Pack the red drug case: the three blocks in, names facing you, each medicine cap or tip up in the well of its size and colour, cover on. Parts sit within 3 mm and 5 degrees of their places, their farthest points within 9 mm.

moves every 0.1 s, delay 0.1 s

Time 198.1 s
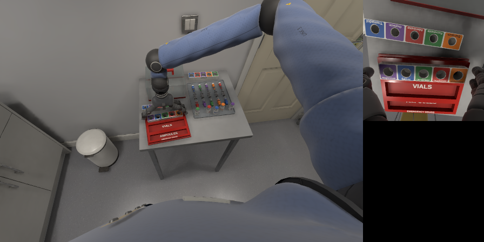C558 R475697387500600501598500522152t500382656i515617661m485618660e571562385 E492557

R481476533499505500500
R476485542499507500500t500499500
R481499535
R489511519500503500500
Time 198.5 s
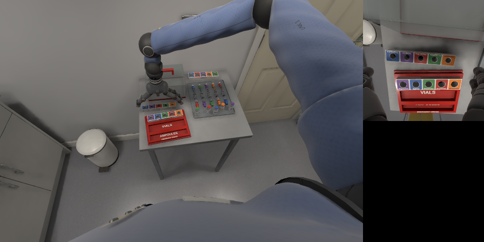C558 R467688402500600500599500514152t500381656i515619660m485619660e565558386 E492557

R496513506
R499507500501500500500
R500502498
hold
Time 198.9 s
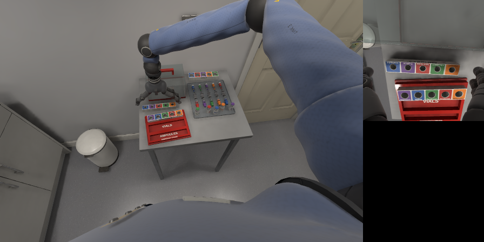C558 R465693405500600499599500513152t500381656i515619660m485619660e561561385 E492557

hold
hold
hold
R499505499
R498511499
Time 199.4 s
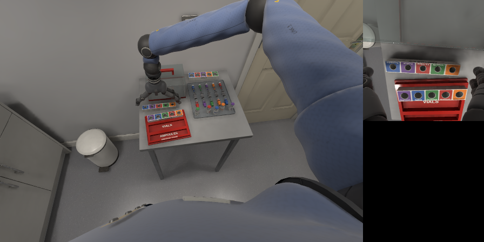C558 R465693405500600500599500513152t500381656i515619660m485619660e561561385 E492557

R498513498
R499512499
R500512499
R500511499
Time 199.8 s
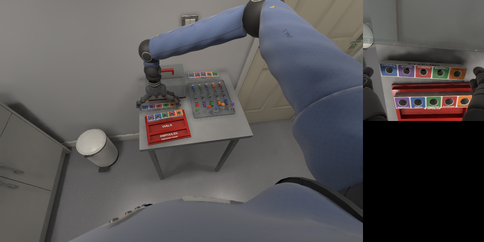C558 R465699405500600500599500513152t500381656i515619660m485619660e560564385 E492557

R500506499
R499502499
hold
Rt500505505i500495503m500495503
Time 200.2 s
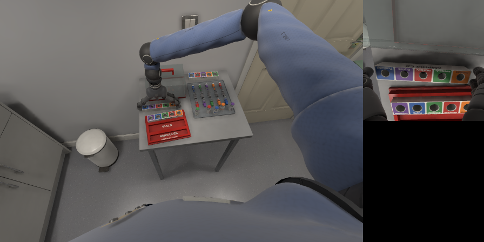C558 R465702405500600500599500513152t500381656i515619660m485619660e559567385 E492557

Ri500494503m500494503
Rt500506505m500494503
Rt500506505i500495503m500495503
Rt500506505i500495504m500495504
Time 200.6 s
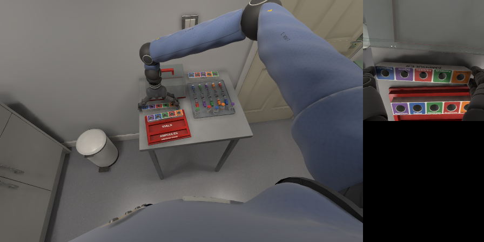C558 R465702405500600500599500513152t500386661i515613663m485612663e559567385 E492557

Rt500500499i500499501m500499500
Rt500503502i500498501m500498501
Rt500507505i500495503m500495503
Rt500511507i500492504m500492505
hold
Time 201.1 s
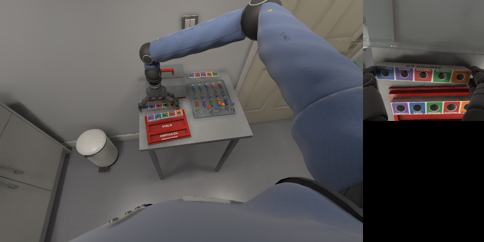C558 R465702405500600500599500513152t500388663i515612664m485611664e559567385 E492557

Rt500512507i500491505m500490506
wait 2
R500495499
R500489499
R500477497501505500500
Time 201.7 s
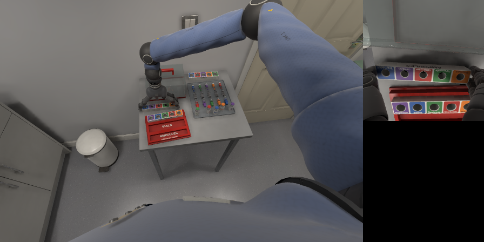C558 R465701405500600500599500513152t500389663i515610664m485610665e560566385 E492557

R500468494500513499500e506484501
R502468491500524499500
R503474487500532499500
R504482484500537500500
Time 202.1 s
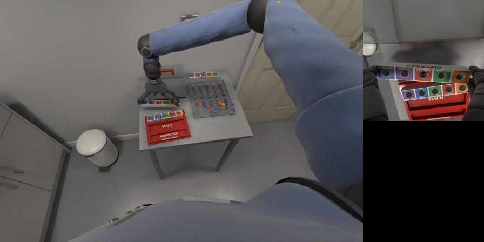C558 R465692404500600500600500500152t500389663i515610664m485610665e563561385 E492557

R505485483500539500500
R506488481500540499500
R506489480499540499500e508504499
R506492479499540499500e507492500
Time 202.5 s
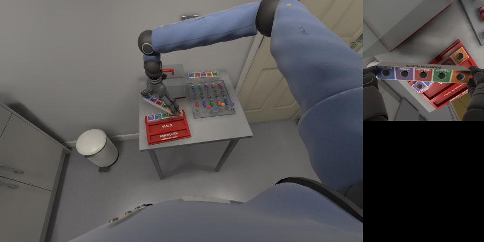C558 R468684397500600501581501441152t500389663i515610664m485610665e569564384 E492557

R506493479500539499500e504487501
R506494478500540499500e502484501
R507496478500540499500e505493500
R507496479500540500500e504490500
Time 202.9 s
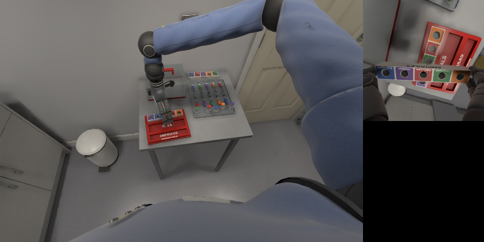C558 R471681388500600501534501406152t500389663i515610664m485610665e572558385 E492557

R507500478499539500500e507496499
R506498478500539500500e507502499
R507501477500540499500e505501499
R507502478499540499500e503495500
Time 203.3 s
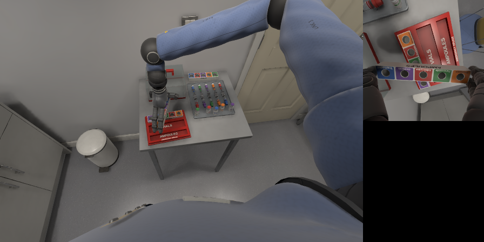C557 R474682379500600501476501403152t500389663i515610664m485610665e574557385 E492557

R506500479500540500500e505500499
R507506477500539500500e509514498
R506505479500539500500e505505499
R507509477499537499500e499501500
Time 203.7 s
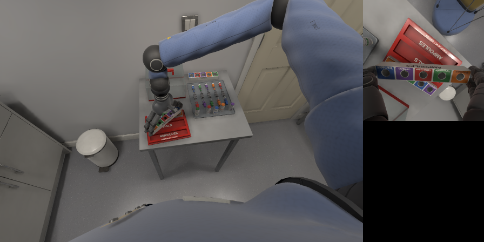C558 R478683370500600501425501433152t500389663i515610664m485610665e576558384 E492557

R507511477500534499500e502505500
R507517477500523500500
R506519481500511500500
R503514488499504500500
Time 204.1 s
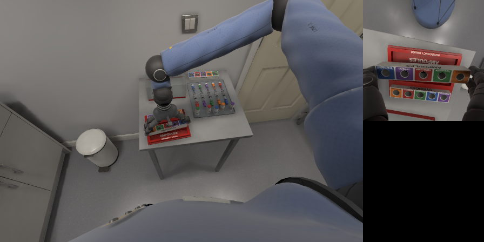C558 R481688361500600501403500475152t500389663i515610664m485610665e576560384 E492557

R501509495
R499505499
R499503499
R499502498
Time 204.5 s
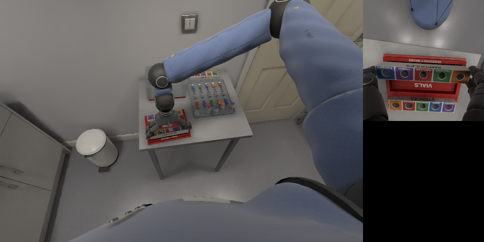C558 R482693358500600500402500478152t500389663i515610664m485610665e577564384 E492557

R500501498
R500500499501500500500
hold
hold
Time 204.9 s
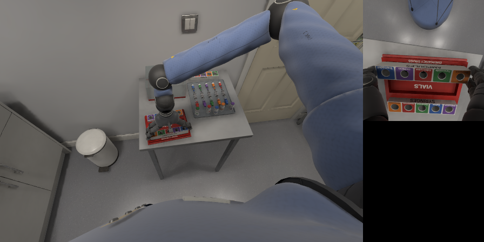C558 R482694358500600500402500478152t500389663i515610664m485610665e577565384 E492557

hold
R497499499503500500500
R496500500505500501500
R497502499
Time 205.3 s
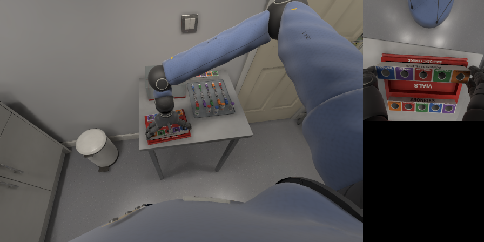C558 R481694359500600503402500478152t500389663i515610664m485610665e576565384 E492557

R499503499
R500503499
R499503499
R499503499
